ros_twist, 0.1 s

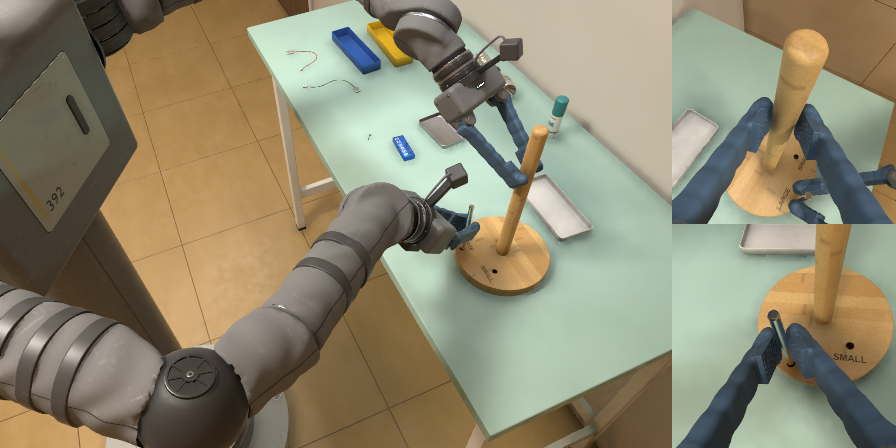R 652 142 82, 54 54 -65, 71 -70 0, 6. L 718 152 209, 65 -47 -60, -59 -81 -1, 21. Camera 579 -442 777, -16 62 -77, 98 19 -5

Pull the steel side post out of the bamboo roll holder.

right_twist: {linear: {x: -0.003, y: -0.007, z: -0.020}, angular: {x: 0.00, y: 0.00, z: 0.00}}
right_gripper: {position: 0.000}
left_twist: {linear: {x: 0.000, y: 0.000, z: 0.000}, angular: {x: 0.00, y: 0.00, z: 0.00}}
left_gripper: {position: 0.000}
